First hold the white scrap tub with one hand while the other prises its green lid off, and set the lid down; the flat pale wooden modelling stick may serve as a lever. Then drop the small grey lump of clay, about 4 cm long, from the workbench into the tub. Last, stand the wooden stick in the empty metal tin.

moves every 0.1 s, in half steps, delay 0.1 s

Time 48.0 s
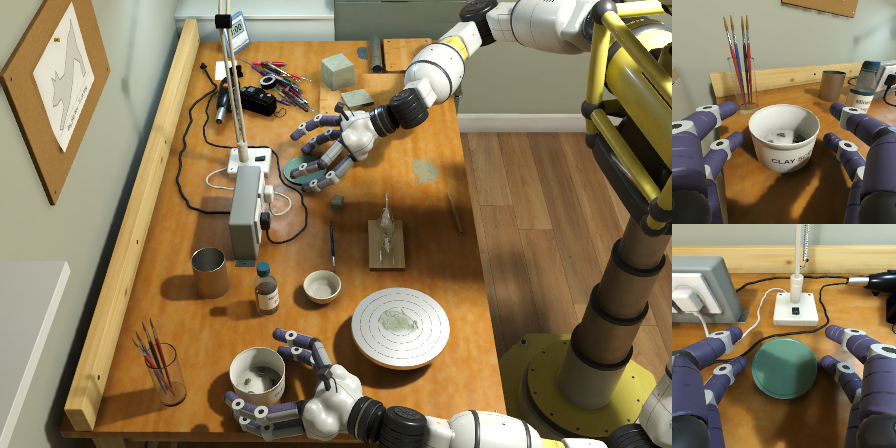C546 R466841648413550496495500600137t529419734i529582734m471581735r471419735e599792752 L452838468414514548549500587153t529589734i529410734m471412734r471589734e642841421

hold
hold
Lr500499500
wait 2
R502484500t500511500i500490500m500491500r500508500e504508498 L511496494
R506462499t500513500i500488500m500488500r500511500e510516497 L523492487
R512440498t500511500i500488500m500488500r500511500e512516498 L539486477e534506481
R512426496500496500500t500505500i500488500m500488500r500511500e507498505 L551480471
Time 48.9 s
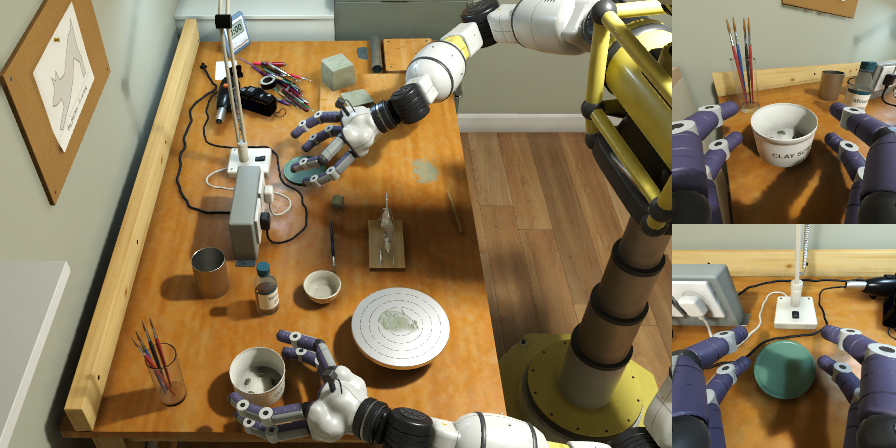C546 R467836648414550495495500600117t529429735i529572734m471572735r471427735e601794752 L456837466413514548548500587151t529588734i529411734m471411734r471589734e644842419

R512432486502484500500i500488500m500488500r500511500 L564474465500502498500
R511444476502472500500t500506500i500488500m500488500r500512500 L573460458498502496500
R513466472502466498500t500511500i500488500m500488500r500512500 L577448456495502493500
R512486470502462498500t500512500i500488500m500488500r500512500 L575442458494502489500
R513496472500462498500t500512500i500488500m500488500r500512500 L572436461492504487500e540458432
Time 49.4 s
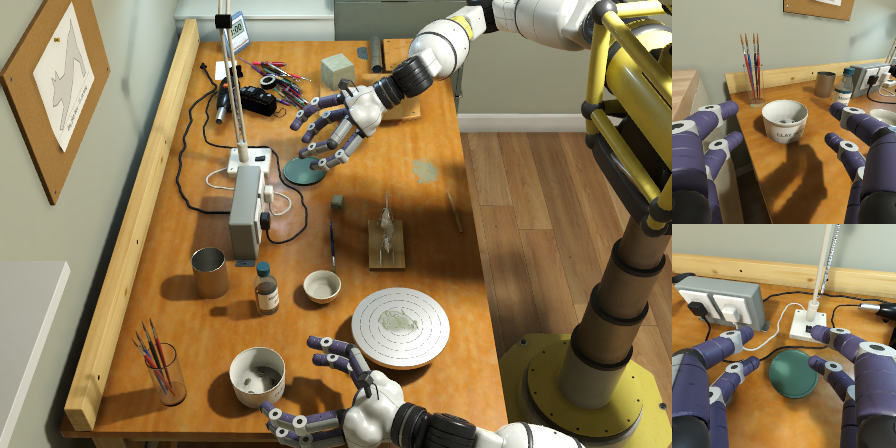C546 R470822642417552478474499597089t529440735i529555734m471555735r471444735e603785758 L475827455414519547547500588151t529588734i529411734m471411734r471589734e660839406

R517496474500460498500t500512500i500488500m500488500r500513500 L574432460492504485500
R519494475500460498500t500512500i500488500m500489500r500513500 L574430460492504483500
R519494475499462496500t500512500i500495500m500495500r500506500 L568436461492504483500
R519496477501462496500t500505500i500496500m500496500r500505500 L554446467492504487500
R521494477502462498500t500505500i500498500 L545456474494504489500
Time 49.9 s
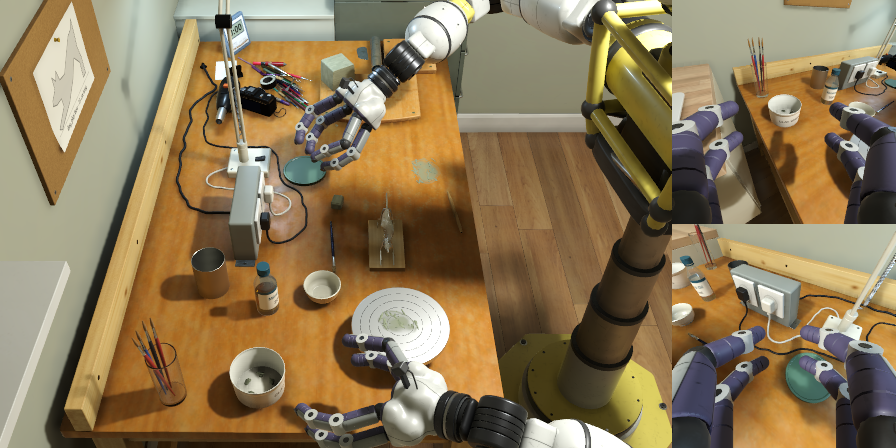C546 R476821633431554452442498581055t529459735i529540734m471540735r471460735e608772765 L494810444418535545548500588151t529588734i529411734m471412734r471589734e670826388

R523494479499462496500t500506498i500489497m500488497r500513497 L534468482495504493500
R522496481499464496500t500503500i500499500m500499500r500501500 L523476487497502494500
R522494483501464496500 L511488493499502496500
R526494483501462496500r500495501
R526494485501464496500 L500500500
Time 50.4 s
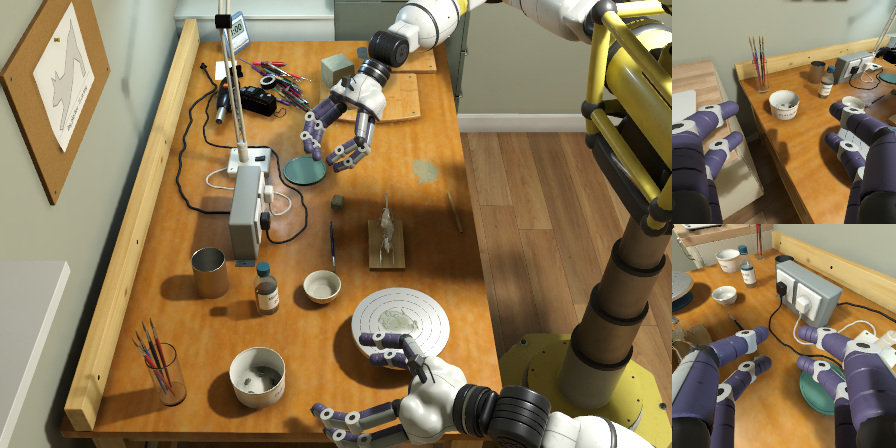C546 R482819627449556434420498560047t529463734i529536734m471536734r471464734e607764767 L501804440420541544548500588151t529588734i529411734m471412734r471589734e674818379

R524496487500466498500
R521494489500472498500
R517498492500478498500
R511498494500484498500
R510500497500488498500
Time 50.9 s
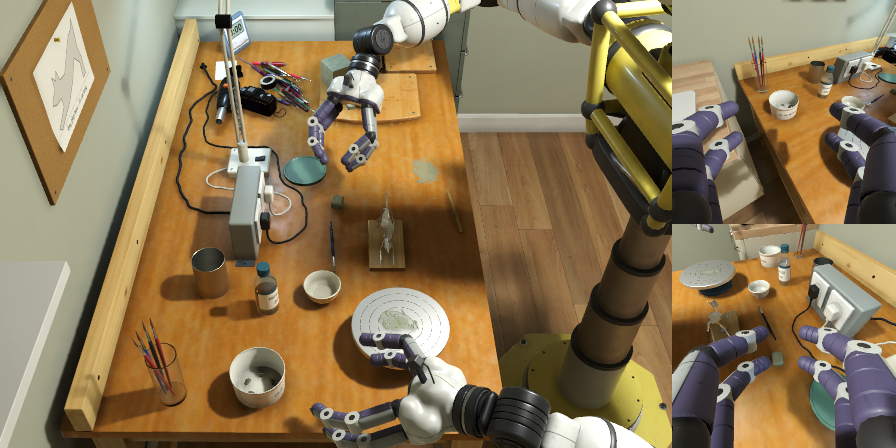C546 R490818623472557423406499534049t529463735i529537734m471537735r471463735e604767765 L501804440420541545549500587151t529588734i529411734m471412734r471589734e674817379

hold
hold
R500500498
hold
hold
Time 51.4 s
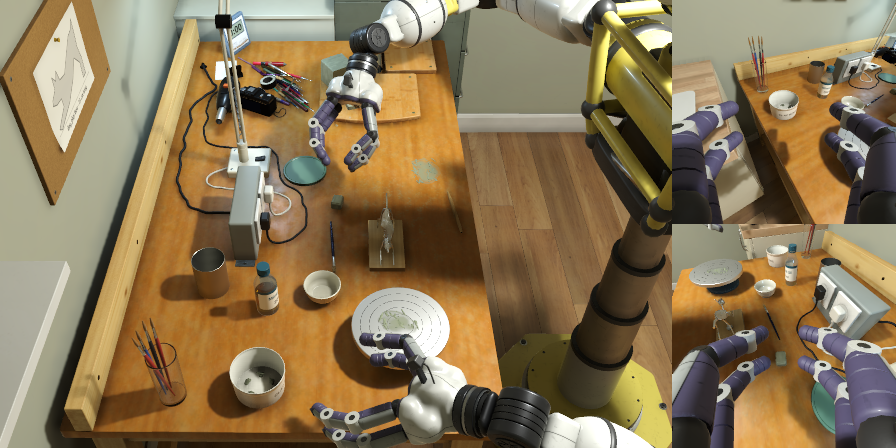C546 R491818623475557422405500530049t529463735i529537734m471537735r471463735e603768764 L501804440420541545549500587151t529588734i529411734m471412734r471589734e674817379

hold
hold
R502498502
hold
R500500500
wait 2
R501512494
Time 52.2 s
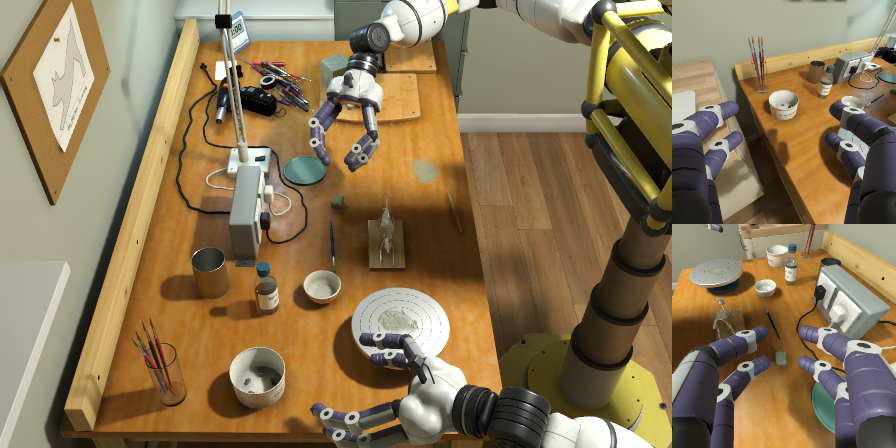C546 R491818623475557422405500530049t529463735i529537734m471537735r471463735e603768764 L501804440420541545549500587151t529588734i529411734m471412734r471589734e674817379

R502526486e491506493
R501542478
R499548474
R500558472502500500500
R496560470
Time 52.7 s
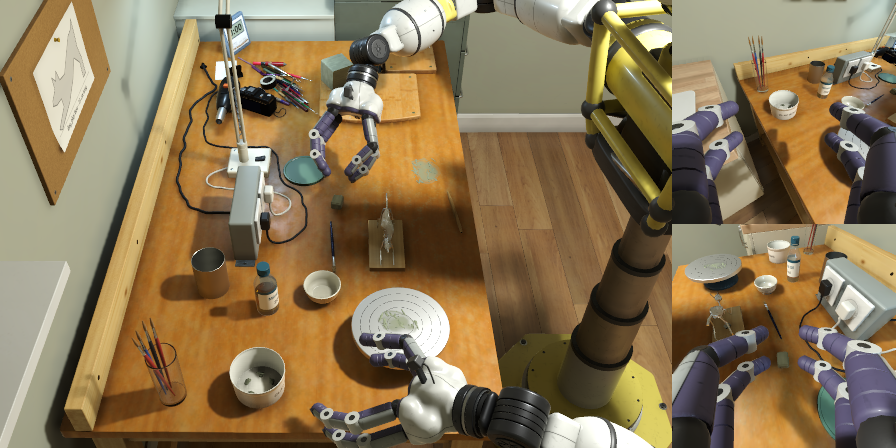C546 R491826618476557422405500530049t529463735i529537734m471537735r471463735e601771762 L501804440420541545549500587151t529588734i529411734m471412734r471589734e674817379

R497552474500500500500 L500500498
R497540480
R496528488
R497522490
R499518492
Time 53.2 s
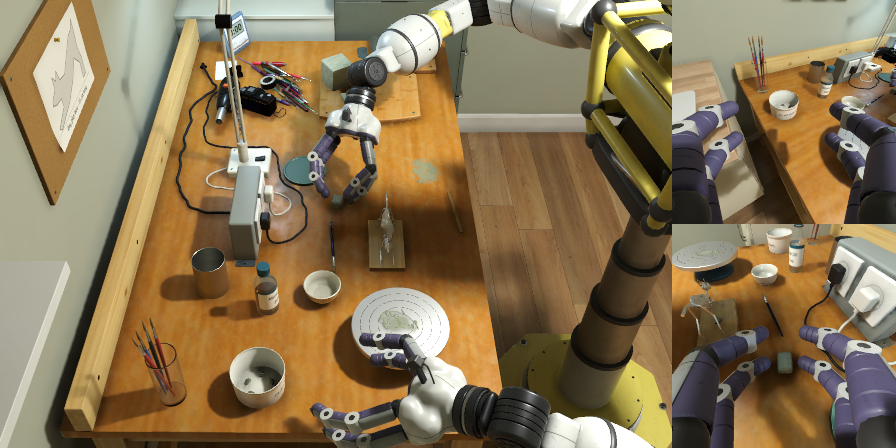C546 R490838612476557421404500529049t529463735i529537734m471537735r471463735e597779757 L501804440420541545549500587151t529588734i529411734m471412734r471589734e673817379

R499514494
hold
hold
R500500500
hold
Rt500506500i500495500m500494500r500506500
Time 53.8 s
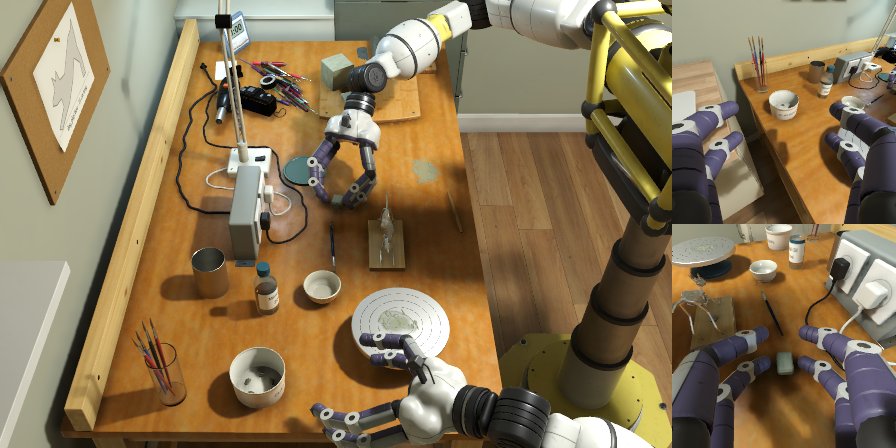C546 R490841611476557422405500530049t529463735i529537734m471537735r471463735e597780756 L501804440420541545549500587151t529588734i529411734m471412734r471589734e674817379

Rt500512500i500488500m500488500r500512500
Rt500512500m500488500r500512500
Rt500506500i500489500m500489500r500511500
Rt500505500i500495500m500494500r500505500
Rt500501500i500500499m500498499r500502499
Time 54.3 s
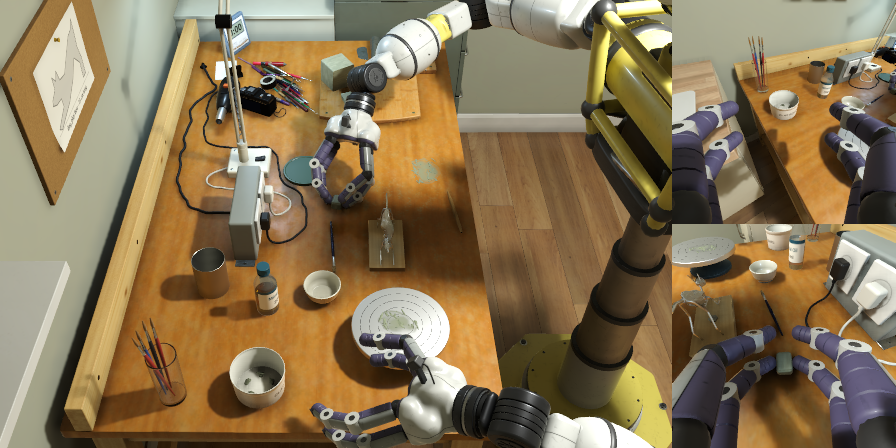C546 R490841611476557422405500530024t529475735i529524734m471527736r471473736e597780756 L501804440420541545549500587151t529588734i529411734m471412734r471589734e674817379

Rt500509497i500489496m500485494r500515494
Rt500518492i500474489m500470487r500530487
Rt500527487i500462482m500457479r500544479
Rt500521490i500469484m500455478r500546478
Rt500515493i500478489m500459482r500542481
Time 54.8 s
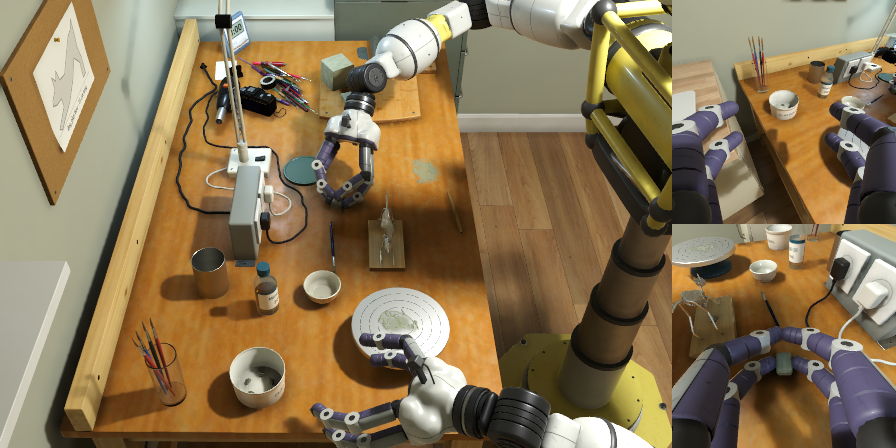C546 R490841611476557422405500530000t529489729i529508728m471524734r471475734e596780756 L501804440420541545549500587151t529588734i529411734m471412734r471589734e674817379

Rt500513494i500481491m500463484r500538483
Rt500511496i500484493m500466486r500535485
Rt500491505i500510506m500498500r500503500
Rt500498502i500500502m500488496r500513496
Rt500491504i500512505m500496500r500505500
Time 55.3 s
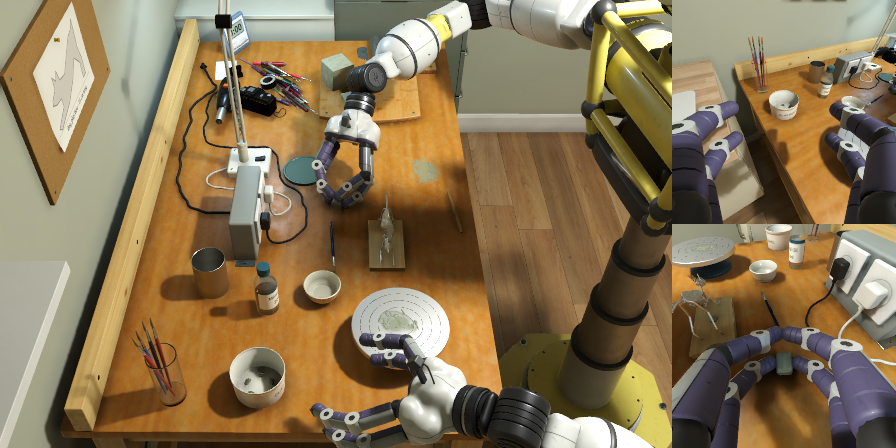C546 R490841611476557422405500530000t529485732i529511731m471526735r471474735e597780756 L501804440420541545549500587151t529588734i529411734m471412734r471589734e674817379

Rt500494502m500494500r500506499
R500494500m500493499r500507498
R502476502m500491498r500509498
R502452504e501476510
R501432508m500490497r500511497e500464512
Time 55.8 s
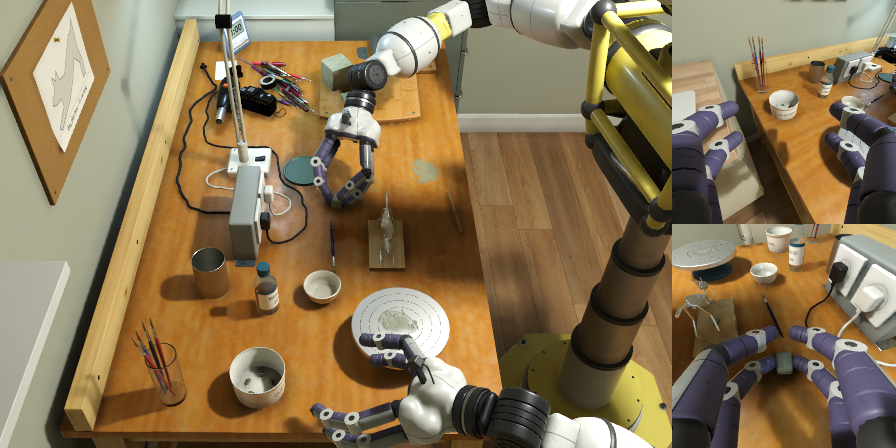C546 R490837611476557422405500530016t529479735i529521735m471526736r471474736e597779756 L501804440420541545549500587151t529588734i529411734m471412734r471589734e674817379

R500422498500500500500m500489497
R493414477500502500500m500488496r500512496
R488422451500506500500m500487496r500513496
R482442424500508500500m500486496r500514495
R476462406500510500500m500485495r500515495
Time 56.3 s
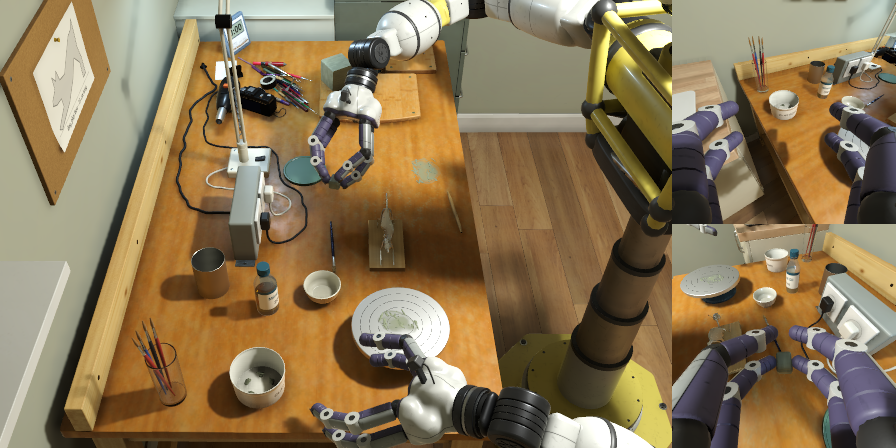C546 R488817605473558423406500533017t529478735i529521735m471526736r471474736e593772757 L501804440420541545549500587151t529588734i529411734m471412734r471589734e674817379

R475472398500510500500r500516494
R475476398498510500500m500484494r500517494
R477476400498512502500m500483494r500518493e435514434
R475478400498512502500r500518493e437512432
R477478398498512502500m500482493r500519493 L502500500
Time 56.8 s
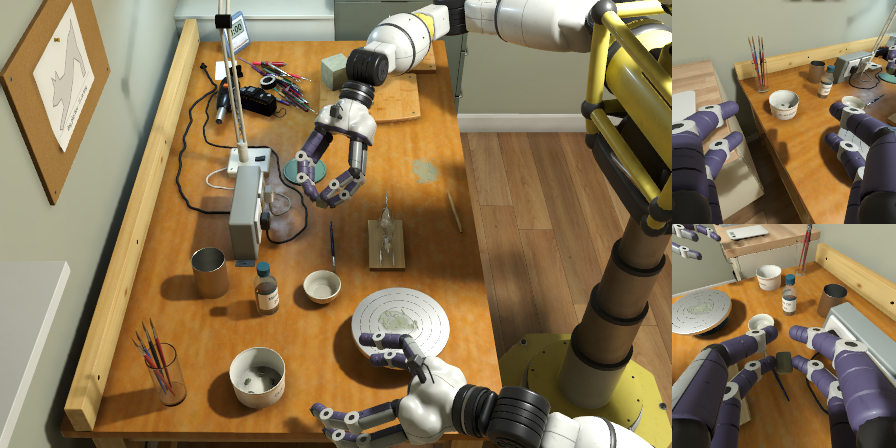C546 R481809578466558426409501542017t529478735i529521735m471526736r471474736e575777740 L501804440420541545549500587151t529588734i529411734m471412734r471589734e673817379

R475482400500512502500m500481493r500520492
R475484400500512502500m500480492
R475488396498512502500m500479492r500521492
R475492398498512502500r500522492e452516407
R476494396498512502500m500478491r500523491e453514401 Le499506504
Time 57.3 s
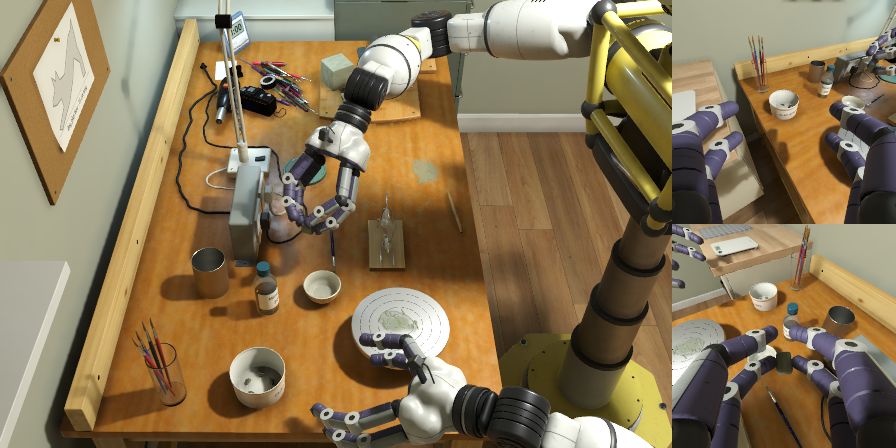C546 R474805550459558430414501551017t529478735i529521735m471525736r471474736e558782716 L501804440420541545549500587151t529588734i529411734m471412734r471589734e673817379

R474496394498512502500e456514395
R476502394500512502500m500477491r500524490
R475502398501512504500m500476491r500525490
R477506398498512502500m500476490r500526489e474516390
R476510394498514502500m500475490e480514390
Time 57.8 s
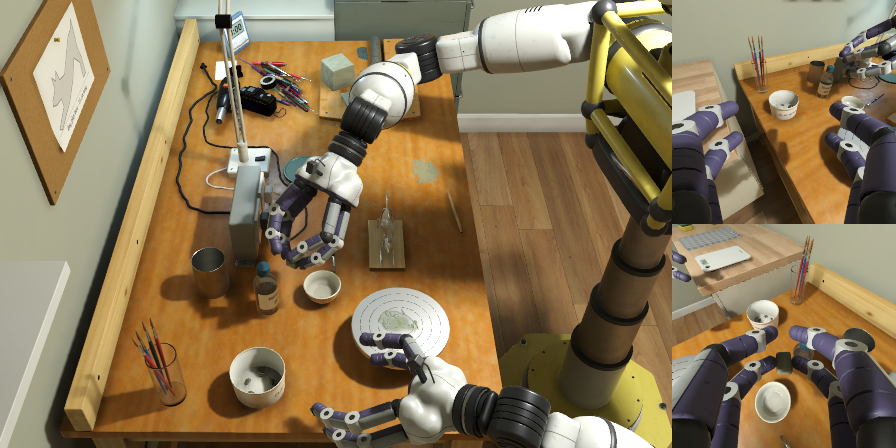C546 R466804522452558434420500559017t529478735i529521735m471525735r471474736e547784688 L501804440420541545549500587151t529588734i529411734m471412734r471589734e673818380

R477514398500514502500r500527489e486514389
R478514396499512504500m500474490r500528489e489512386
R477516398499512504500m500473489r500528488e494508388
R477518398498514502500r500529488e499506385
R477520398500514502500m500472489r500530488e505502382
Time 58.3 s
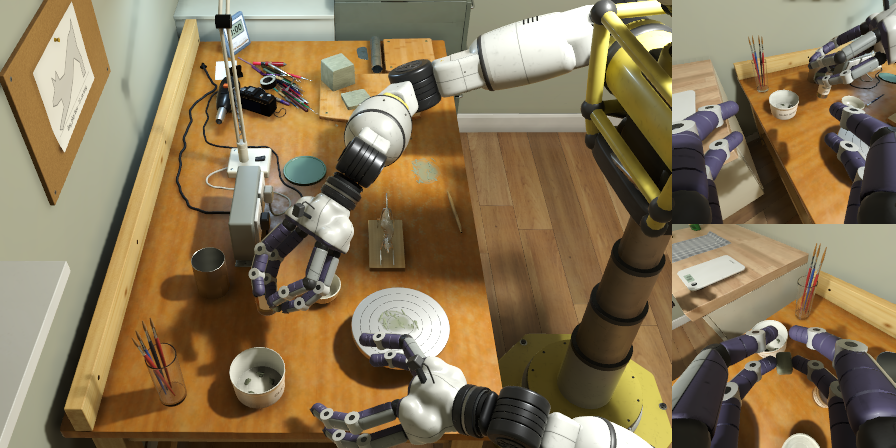C546 R459808494445558440427501568017t529478735i529521735m471525735r471475736e542785657 L501804440420541545549500587151t529588734i529411734m471412734r471589734e673818380

R477524400501512504500m500471488r500530487e511502384
R476528406499510504500r500531487e516504391
R478538426499508504500m500470488r500532487e519508413
R481542450498506502500m500470487r500532486e518512439
R484542470498504502500m500469487r500533486e515514462
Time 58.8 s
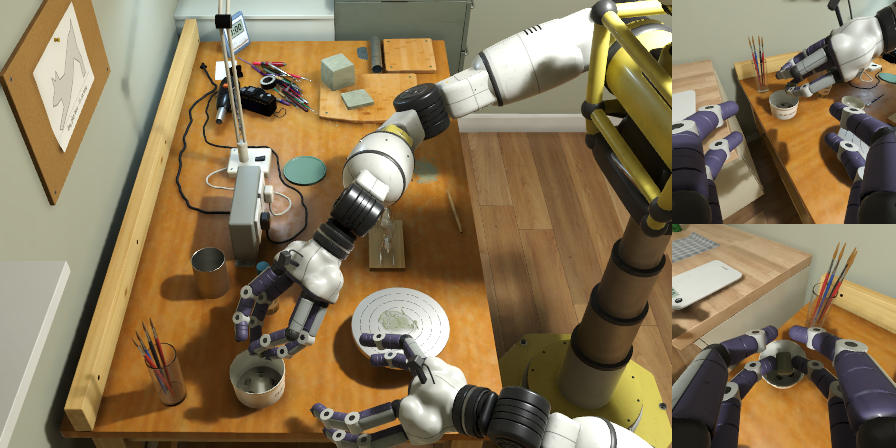C546 R452815471440558445433500574017t529478735i529521735m471525735r471475736e544784627 L501804440420541545549500587151t529588734i529411734m471412734r471589734e673818380

R486540482r500534485
R491532489m500468487
R495524495r500535485
Rm500467486r500536484
R500506500m500466486
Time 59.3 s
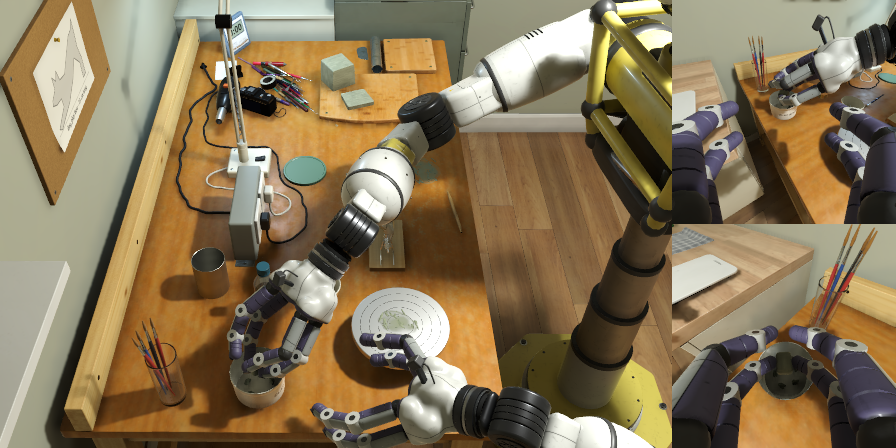C546 R449822467439558446434500575017t529478735i529521735m471525735r471475735e547786620 L501804440420541545549500587151t529588734i529411734m471412734r471589734e674818380

Rr500537484
Rm500465485r500537483
Rr500538483
Rm500464485
Rt500499500i500502500m500498500r500502499
Rt500484505i500516505m500513504r500487504
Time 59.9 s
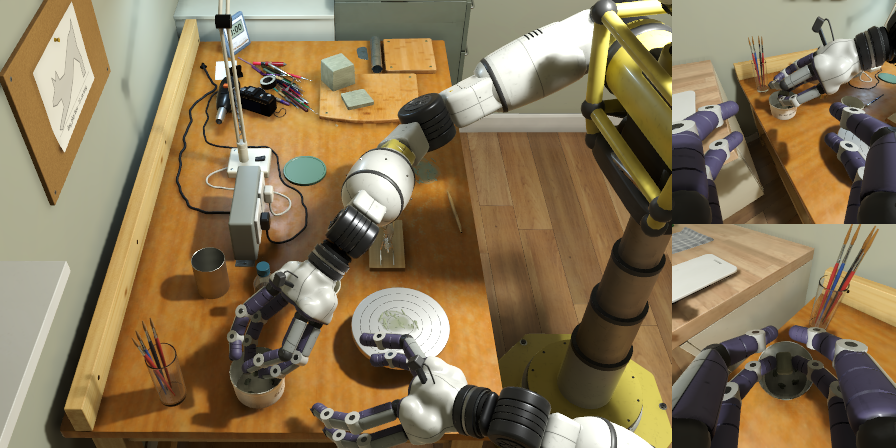C546 R449823467439557446434500575017t529478735i529521735m471525735r471475735e547787620 L501804440420541545549500587151t529588734i529411734m471412734r471589734e674818380

Rt500459507i500548508m500544507r500456507
Rt500424503i500572503m500574502r500430503
Rt500426495i500575495m500576495r500426495
Rt500451493i500552492m500551492r500449492
Rt500480495m500523494
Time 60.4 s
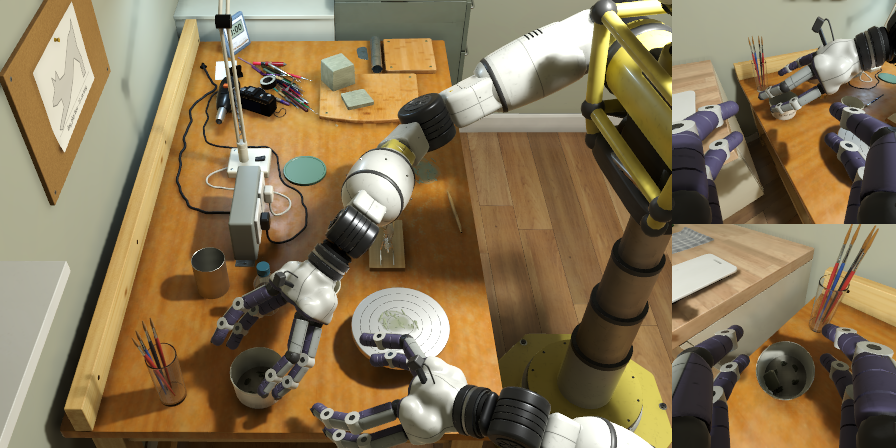C546 R449823467439557446434500575161t529404740i529591741m471594741r471409741e547787620 L501804440420541545549500587151t529588734i529411734m471412734r471589734e674818380

Rt500492497
Rt500496499i500502499
Rt500498499
Rt500501500
R504490503t500514500i500488500m500488500r500511500
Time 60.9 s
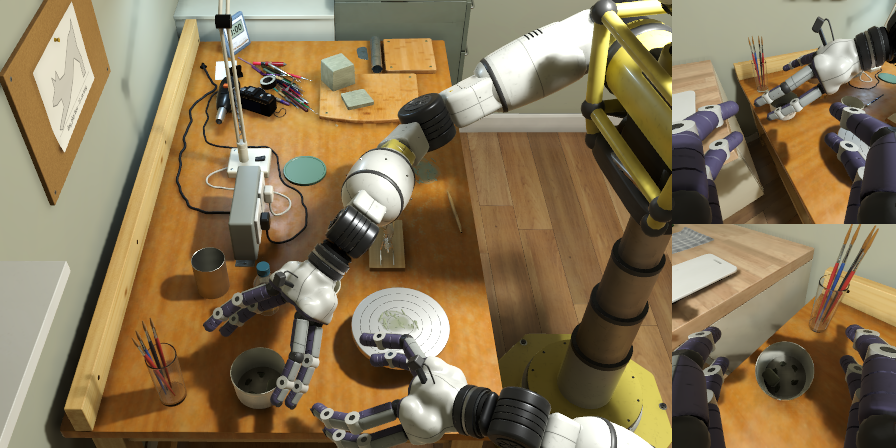C546 R449823467439557446434500575202t529382735i529616735m471617735r471384735e547787620 L501804440420541545549500587151t529588734i529411734m471412734r471589734e674818380

R509470507
R514448514t500511499i500489499m500490499r500510499e486480520
R521432520t500506500i500490499m500490499r500509499e481472527
R532426530504496498500t500505500i500489499m500489499r500510499e478468535
R546424540510492497500t500505500i500488500m500488500r500511500e478464545
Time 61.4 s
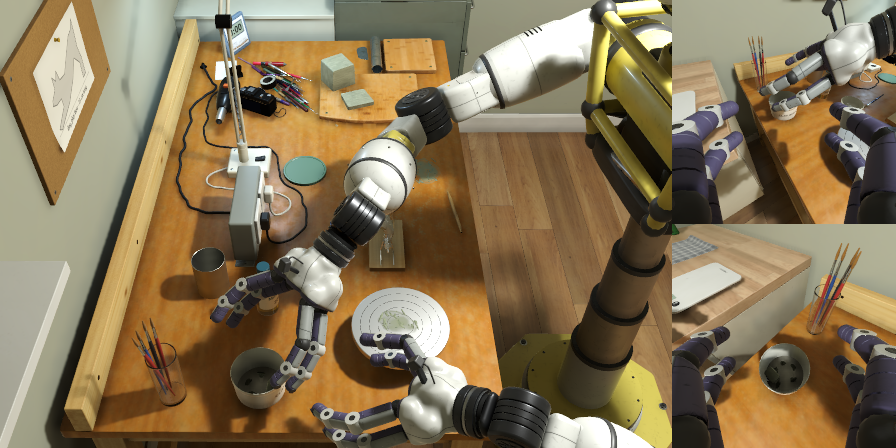C546 R453813470438557446434500575177t529398734i529601735m471602735r471398735e545784625 L501804440420540545549500587151t529588734i529411734m471412734r471589734e674818380

R555430553513488494500t500507500i500488500m500488500r500512500e477460553
R564440560515486492500t500508500i500487500m500487500r500512500e477460557
R571450565517484490500t500508500i500487500m500488500r500512500e479458559
R573454567519482490500t500508500i500487500m500488500r500512500e481454555
R569456566521482489500t500509500i500487500m500487500r500512500
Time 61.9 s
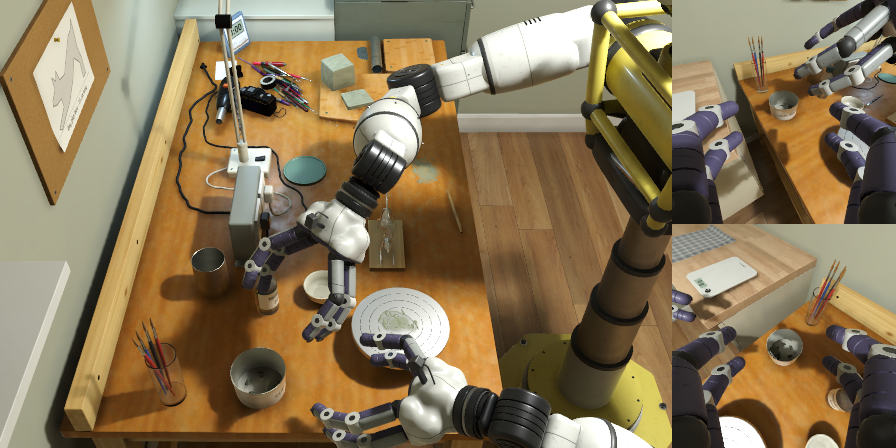C546 R469796484446564446426494567146t529409735i529581734m471582734r471417735e539776640 L501804440420540545549500587151t529588734i529411734m471412734r471589734e674818380

R571456567521482489500t500509500i500487500m500488500r500512500
R571458567521482489500t500510500i500488500m500488500r500512500
R572464571521484489500t500510500i500488500m500488500r500512500e489452540
R572474571521484489500t500511500i500488500m500488500r500512500
R574484575523482487500t500510500i500488500m500488500r500512500
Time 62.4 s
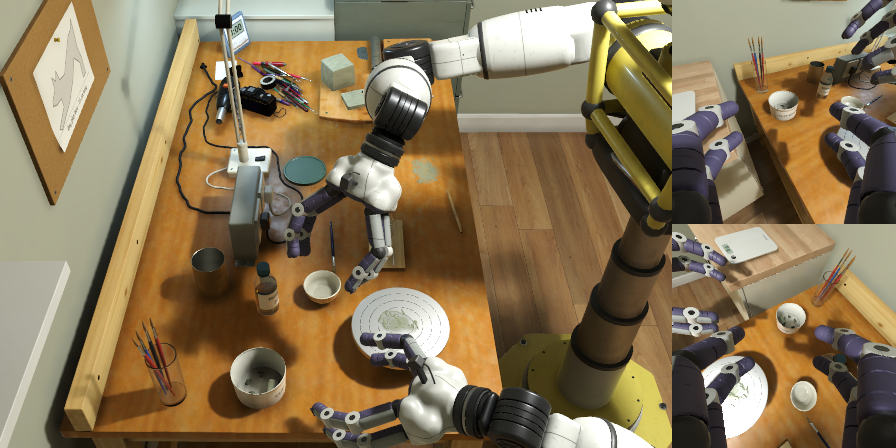C546 R490785503457575450416489554112t529424735i529562734m471563734r471435735e536766655 L501804440420540545549500587151t529588734i529411734m471412734r471589734e674818380

R574494575523482487500t500511500i500488496m500488498r500512500
R574504575521482489500t500512500i500488489m500488491r500512494e499476538
R574514573521482489500t500512500i500488480m500489485r500512487
R572522575523482489500t500512500i500488481m500488479r500513477
R570528574521484489500t500512494i500490488m500489485r500511482
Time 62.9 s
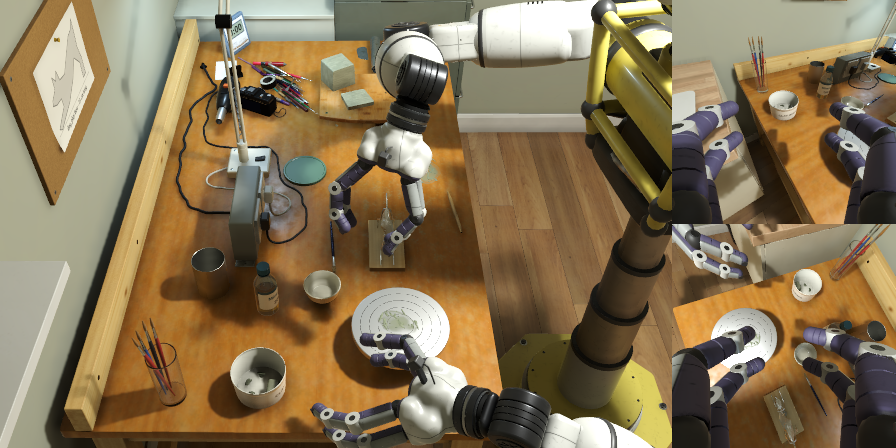C546 R511785524470585457408486537073t529442735i529541723m471543725r471455728e536761668 L501804440420540545549500587151t529588734i529411734m471412734r471589734e674818380

R570534574521484489500t500512486i500490495m500490492r500510490
R570540574521484489500t500511482m500491498r500510498
R568544572521484489500t500511483i500494500m500494500r500506500e507498535
R564548570521484489500t500510489m500495500r500505500
R564550572521484489500t500508495i500498500m500498500
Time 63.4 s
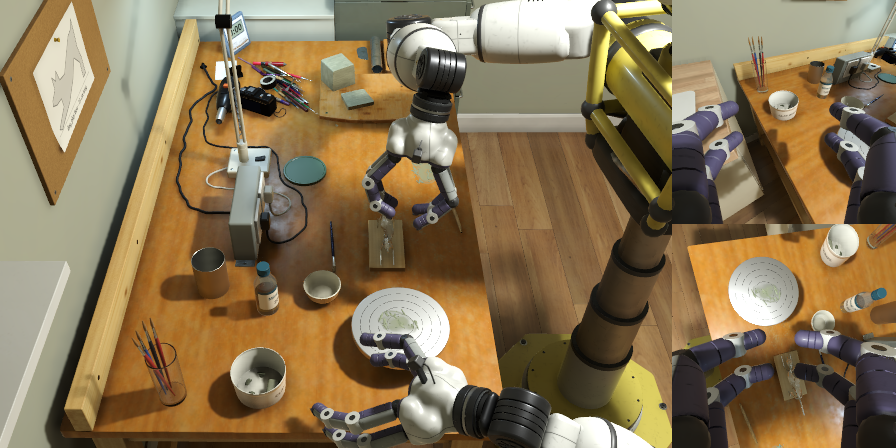C546 R530794544480593468403487521039t529463716i529528710m471528711r471472711e538762680 L501804440420540545549500587151t529588734i529411734m471412734r471589734e674818380

R564554570521486489500t500508499r500502500
R561556569519486490500t500500499i500497499m500497499r500504499
R561558567519486489500t500503497i500489495m500489495r500512495e512512531
R559560567519486491500t500503499i500496498m500496498r500504498e508480543
R559560567517486492500t500509498i500491496m500491496r500509496e509476541
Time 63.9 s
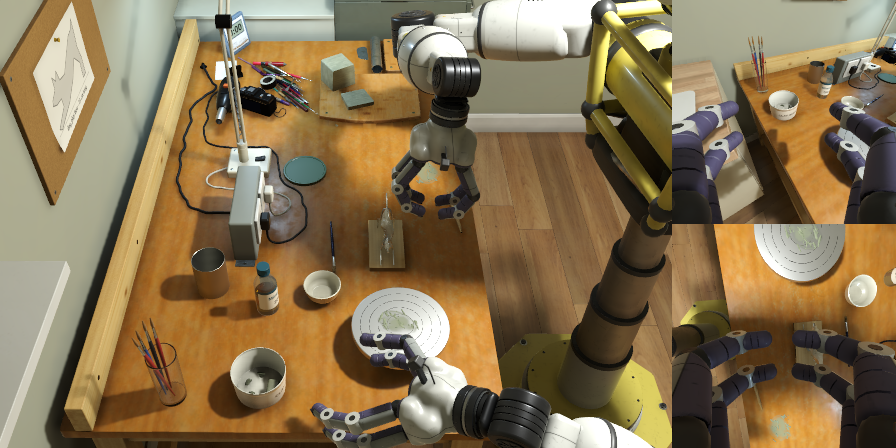C546 R548809564490597480401491506026t529471710i529522709m471522709r471478709e542766691 L501804440420540545549500587151t529588734i529411734m471412734r471589734e674818380

R559560567517486492500t500502502i500507503m500507503r500493503
R555560565517486490500
R552560562517486490500t500497502
R545552553515490492500i500503501
R536542542511492494500
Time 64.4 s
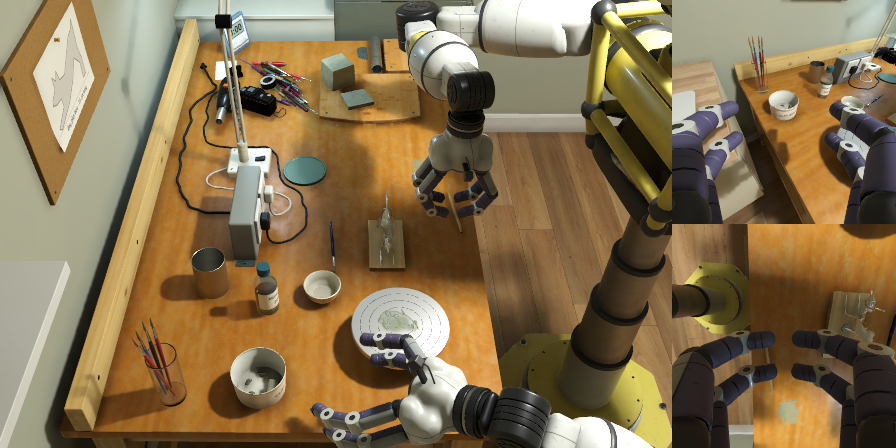C546 R564826582497600493400496491024t529475711i529525710m471525710r471476710e546767702 L501804440420541545549500587151t529588734i529411734m471412734r471589734e673818380

R526532533509494495500
R519524526507494495500
R514514514
R507506505
hold
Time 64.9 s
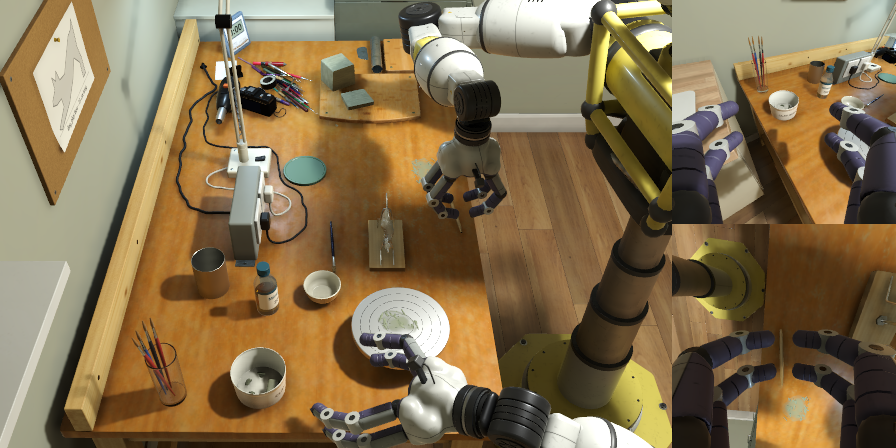C546 R571834591500600499401500485025t529474711i529525710m471525710r471475711e549771705 L501804440420541545549500587151t529588734i529411734m471412734r471589734e673818380

R500500500502500500500
R500500500
hold
R502510500
R504530499
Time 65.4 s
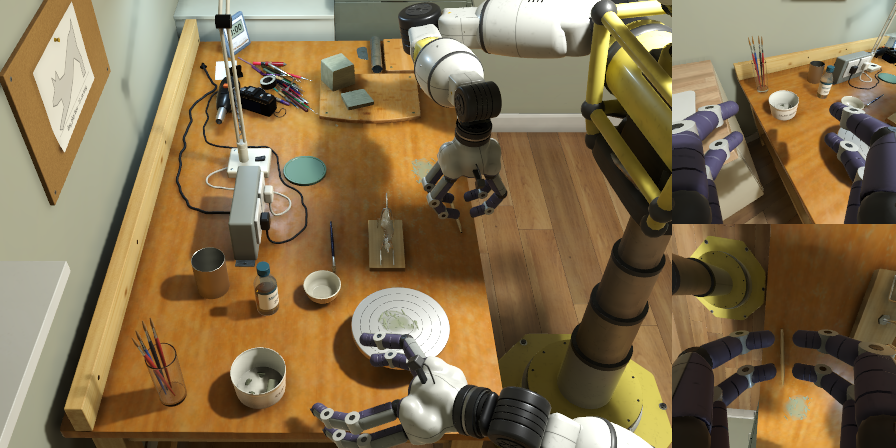C546 R571834591500600500401500485025t529474711i529525710m471525710r471475711e548771705 L501804440420541545549500587151t529588734i529411734m471412734r471589734e673818380

R506546499
R506554501
R504550501
R504542501
R502530500e507510507
